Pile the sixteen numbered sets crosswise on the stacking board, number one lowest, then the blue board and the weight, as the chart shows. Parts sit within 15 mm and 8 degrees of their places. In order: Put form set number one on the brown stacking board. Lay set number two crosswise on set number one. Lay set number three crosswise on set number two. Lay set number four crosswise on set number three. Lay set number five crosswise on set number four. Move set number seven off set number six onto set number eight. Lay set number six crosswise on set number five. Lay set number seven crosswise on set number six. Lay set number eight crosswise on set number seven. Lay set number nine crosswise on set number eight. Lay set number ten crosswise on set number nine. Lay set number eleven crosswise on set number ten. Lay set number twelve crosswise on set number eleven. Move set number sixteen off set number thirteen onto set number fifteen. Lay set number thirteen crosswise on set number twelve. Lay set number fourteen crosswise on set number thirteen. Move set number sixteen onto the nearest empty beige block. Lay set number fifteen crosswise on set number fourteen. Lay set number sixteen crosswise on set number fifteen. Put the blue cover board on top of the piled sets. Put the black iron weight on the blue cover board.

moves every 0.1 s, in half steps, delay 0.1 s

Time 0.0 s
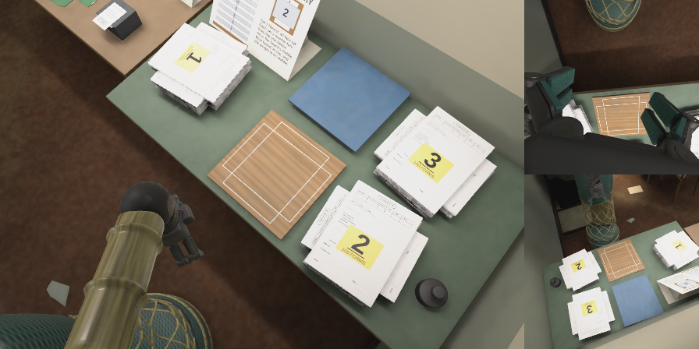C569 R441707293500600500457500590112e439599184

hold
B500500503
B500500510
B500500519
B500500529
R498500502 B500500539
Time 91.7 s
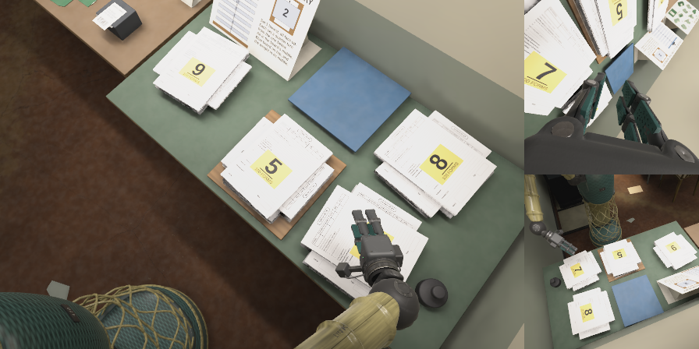C569 R545714299497563578498422563031e461608207

R508546464496526500480e481490523
R508566468494532500500e496498508
R507578478494536500490e512508499
R507588486494538500500e522516497
R508588496494536502500e534524490
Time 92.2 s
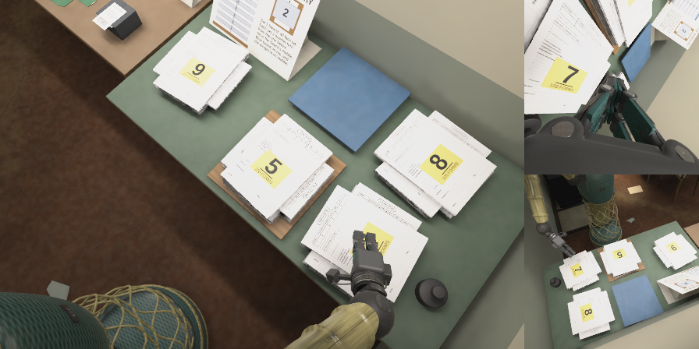C569 R547730293517566573515425564000e460608210

R508584500494534502500
R508580502494530500500
R508580504494528502500
R508582508496524502500
R509576512496520500500e498530610
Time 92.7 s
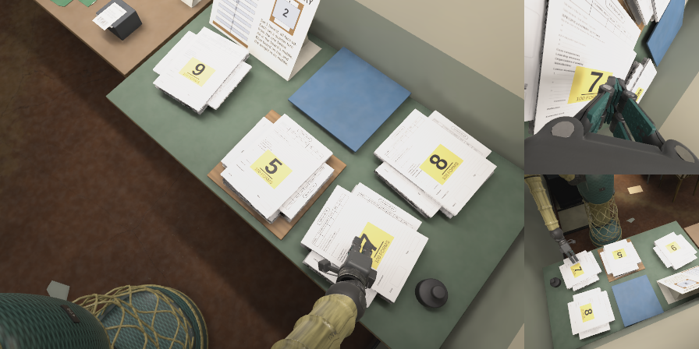C569 R550753293535570562535429561000e470616210

R511562511498512500500e497530596
R508548508500506500500e504530566
R504540502
R498528498
R492512494
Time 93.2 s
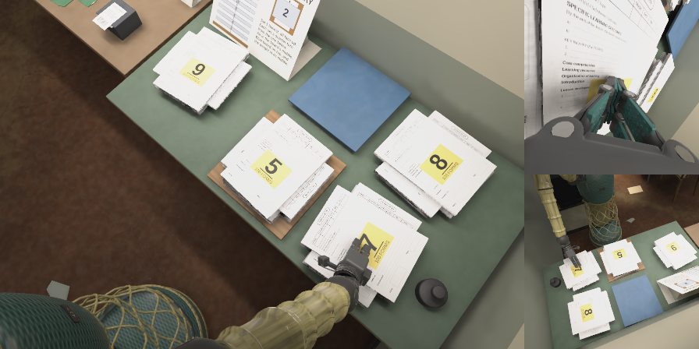C569 R552767294539571559540430558000e472625229

R485506483
R476506467
R472506457
R467506454e486486497
R467506454
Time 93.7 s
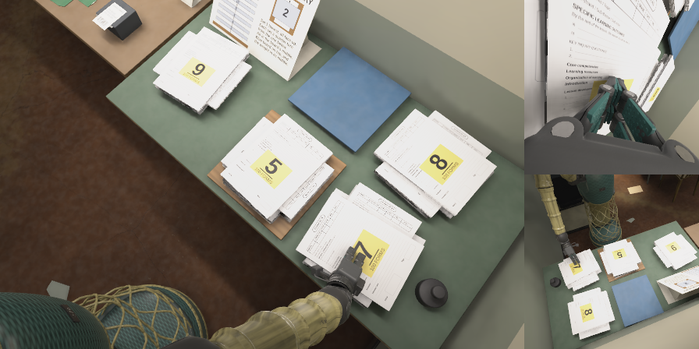C569 R547768288540570559540429558000e470623230

R469506454
R474506459
R482506471
R487500483
R491484490e485482489
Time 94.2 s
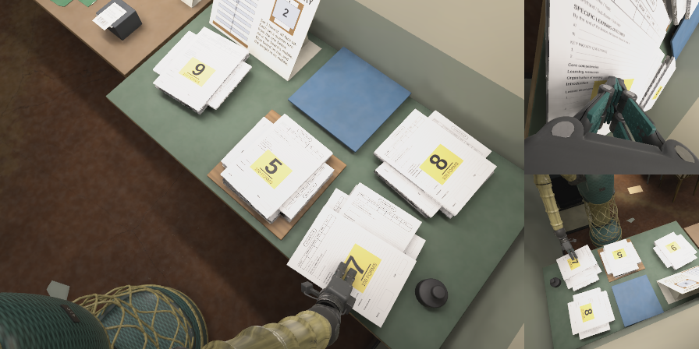C569 R540768277540570559540429558000e467619227

R483466485502500498520
R462454468508500494500
R447454451514500491540
R443458445515500489530e472466469
R445466445515500489523e478472471
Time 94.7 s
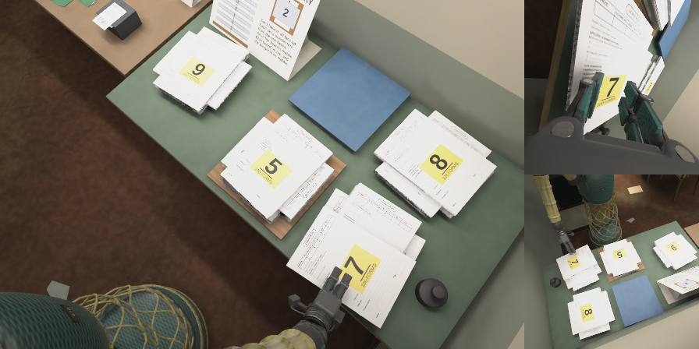C569 R533759270543566562537424554037e461612222

R447472451516500491500e486480467
R458482462512500493500
R481492481506498496500
R496498496
R500500502500500500500
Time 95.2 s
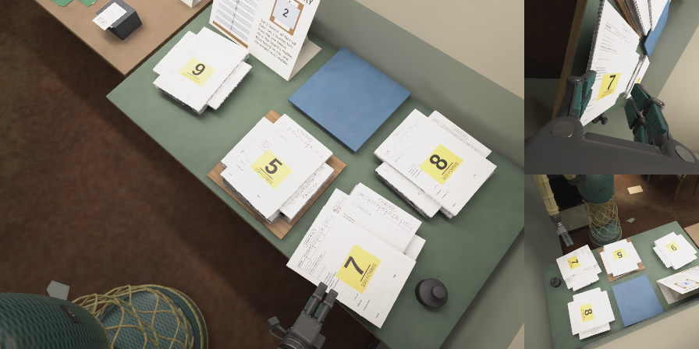C569 R521753259547555569531416545060e457607215

R500500500
hold
hold
hold
R500500498
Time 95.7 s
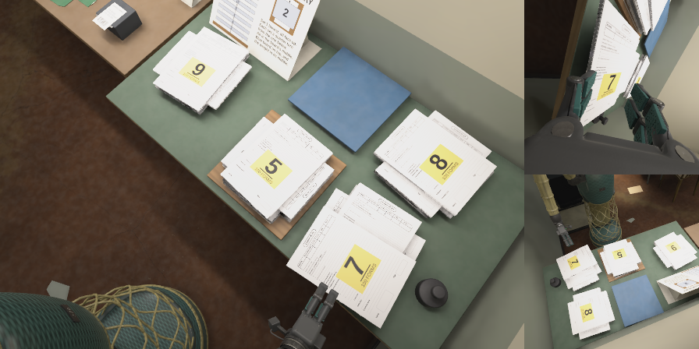C569 R521753259547555569531416545060e457607215

R502500496
hold
hold
hold
R504538492510500493478
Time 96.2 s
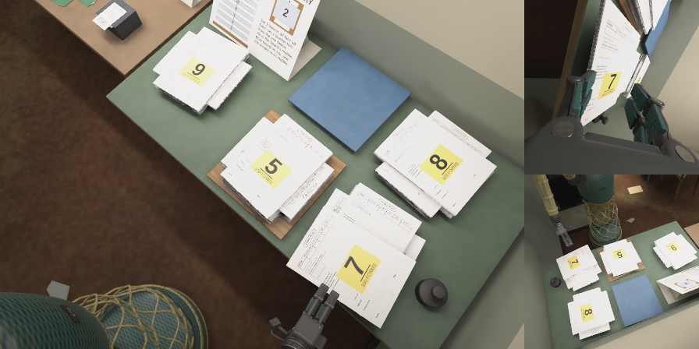C569 R522753258547555569531416545060e458607214

R511576485517498487471
R524582495517500489500e602592500
R527562513512500493500
R518536529
R516520535
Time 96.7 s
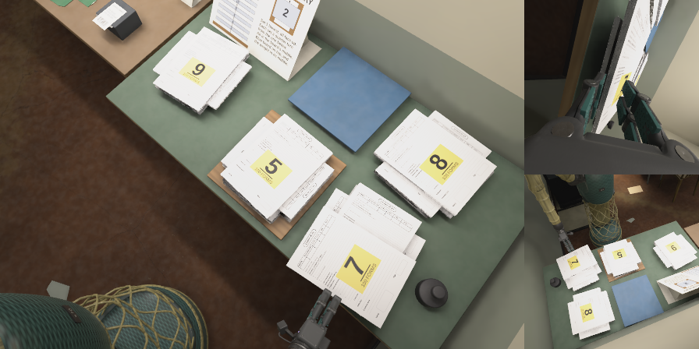C569 R527770259550543575525410535031e477624215

R516512533
R515512525
R511508511
hold
hold
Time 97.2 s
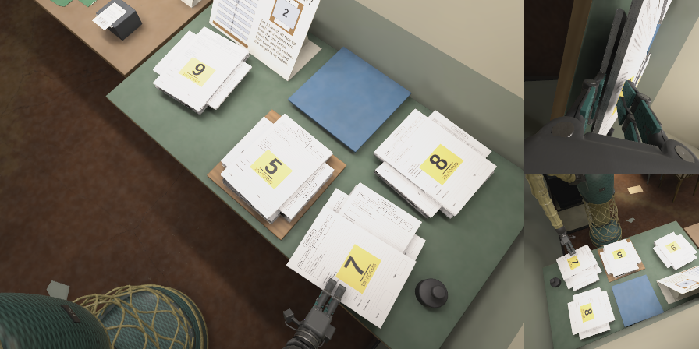C569 R531773265550543575524410535031e480629218

R496498500500500500469
hold
hold
hold
R498498502500500500500
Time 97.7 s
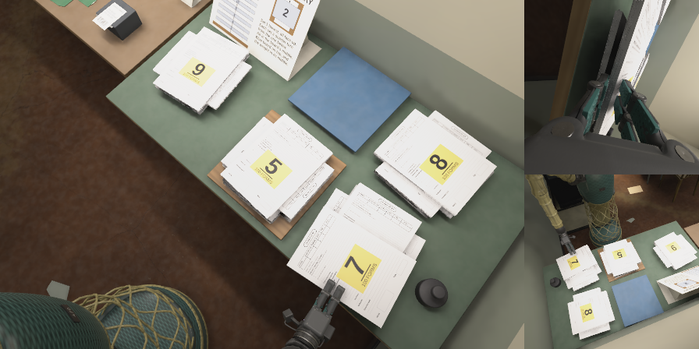C569 R530772265550542576524409534021e480629218

R498490500504500498500
R498478498508500494500e498494492
R498464496512500491500e497490482
R496454496515500489500e498488470
R496452494517500487500e504494464
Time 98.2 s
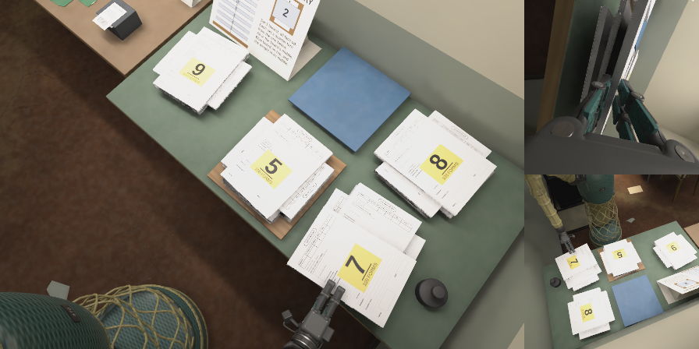C569 R530768265553533578519406527015e482630214

R496456492517500487500e506498466
R494458492516500491500e500492470
R494458494512500491500
R494468496
R496486500504500498500
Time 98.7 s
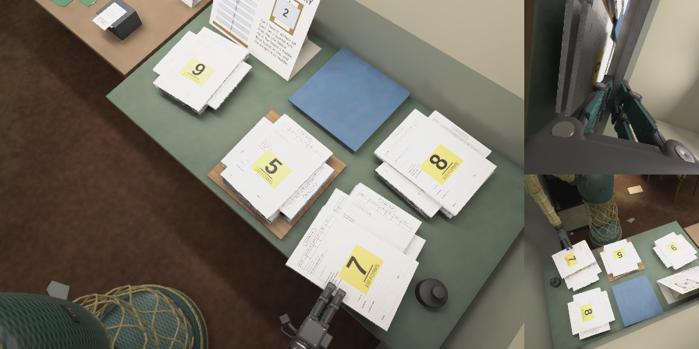C569 R529756263555516582509401513011e482628206

hold
R500498500506500496500
hold
hold
R498496502
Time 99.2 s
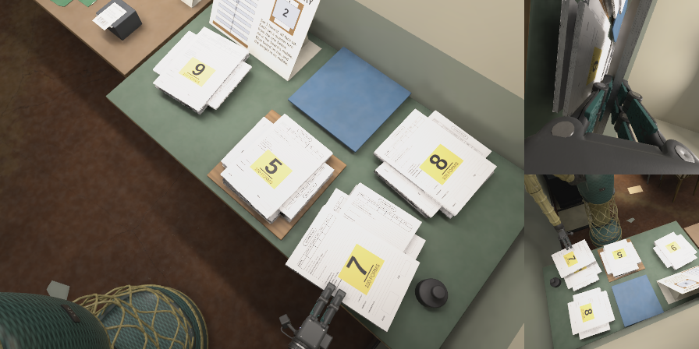C569 R529755263555514582508401512011e482627205

hold
R498496502
hold
hold
hold
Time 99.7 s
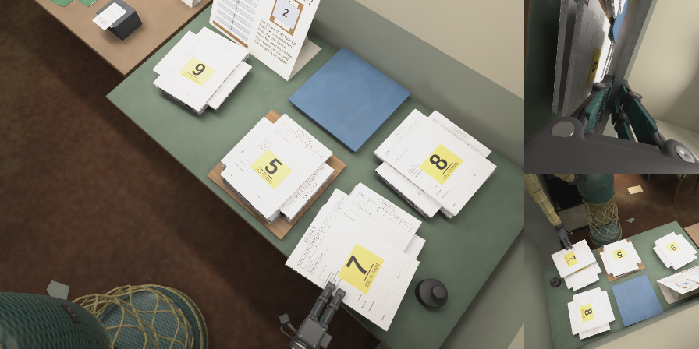C569 R529755263555515582508401512011e481627205

R518488527504502498500
R539480554504504498500
R552476571502506498500e488496539
R556478577504506498500e491500547
R558480579504506496500e498508544
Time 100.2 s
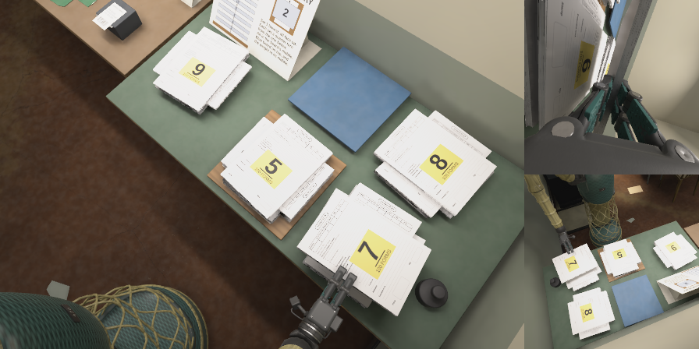C569 R537752273558515580509401512011e480626210

R560484579504508496500e500512544
R561488583504508498500e501516550
R559490583504506498500
R559490583504506496500
R560494581502508498500e501528554
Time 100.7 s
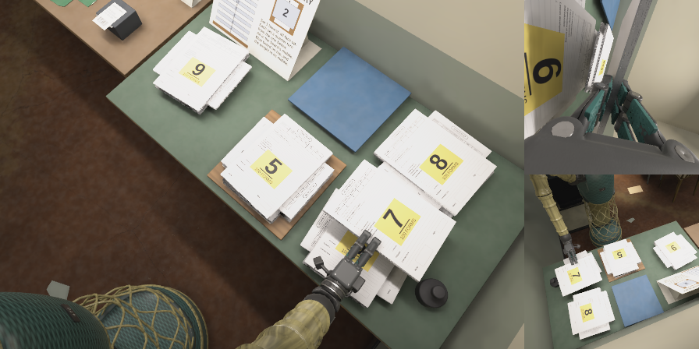C569 R555749297564514576510401511011e479630224

R560498581502508498500e499532560
R559502583504506496500e505538558
R558508581504506496500e509546556
R558512577504506498500e509550554
R552516569504506498500
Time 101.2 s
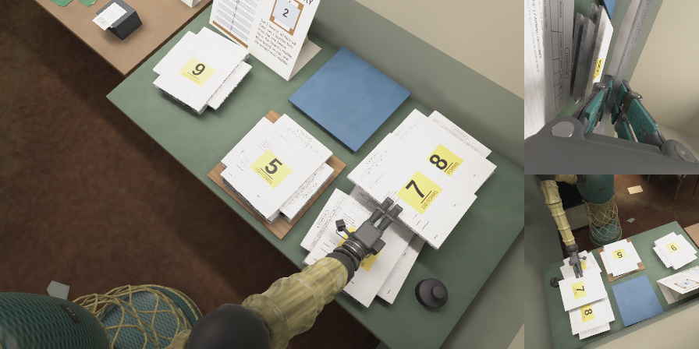C569 R572751320569515571511401510011e480639239

R543516560
R533516548504502496500
R526518535
R513522517
R502526506
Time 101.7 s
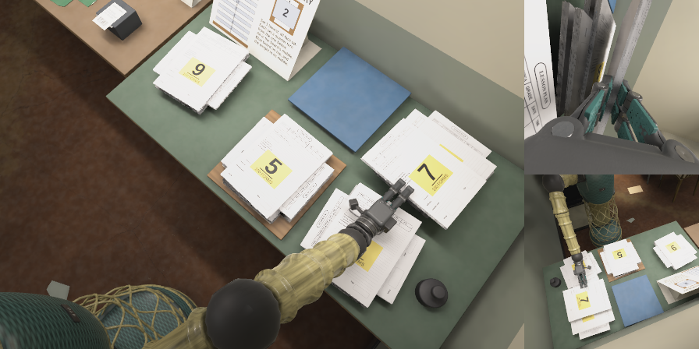C569 R582757333571514569511401509011e483652249

R498524498e503520512
R498522498498502500512
R500508500492500504500
R498498500489500511500
R500494500489500513500
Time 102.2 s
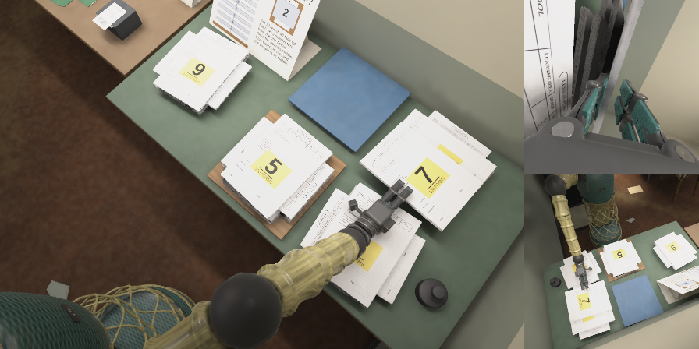C569 R583763334571519568513402513023e483656252

R500496500487500515509
R500498500485500515500
R500494502485500515500
R500494502487500515500
R500496502485500515507
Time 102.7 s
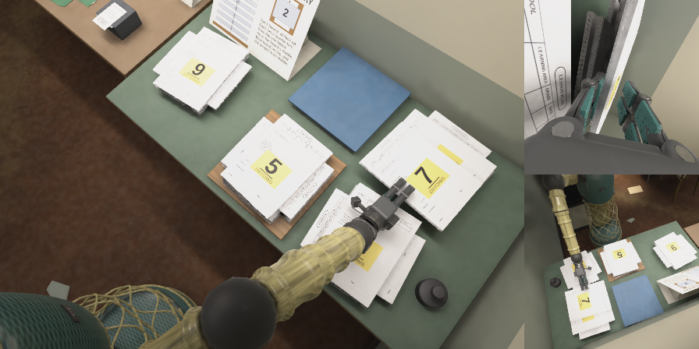C569 R583762334567537564527407525033e481650250

R502500504481500519500
R502498506479500521500
R498496498487500515500
R491496490
R487498489
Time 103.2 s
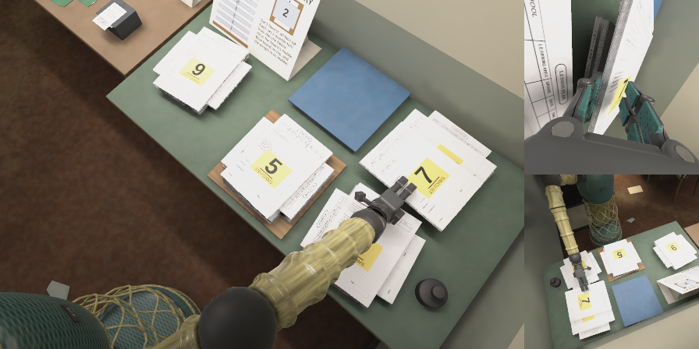C569 R583763334560555558540416538040e482647246

R485496489
R485496489
R483496487
R475494475e484476497
R466488466500500500520e478464493
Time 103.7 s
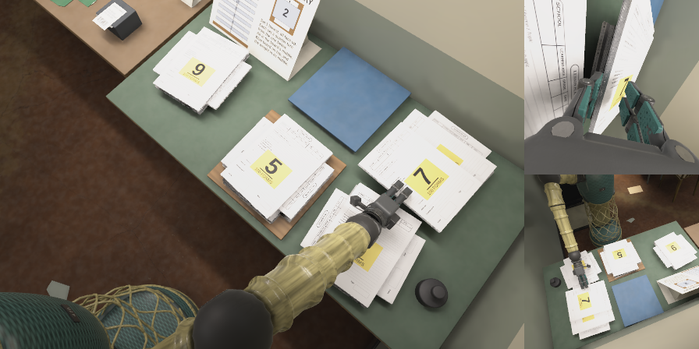C569 R580762331560555558539416538040e480644245

R462470466
R466458470
R481470481
R494490494
hold
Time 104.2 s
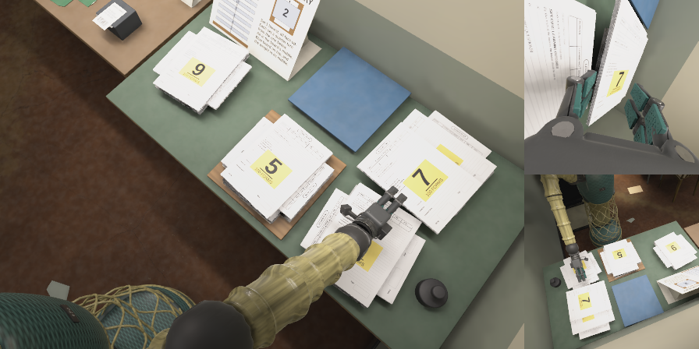C569 R572755323560554558539416538060e474633241

hold
hold
hold
hold
R498500500
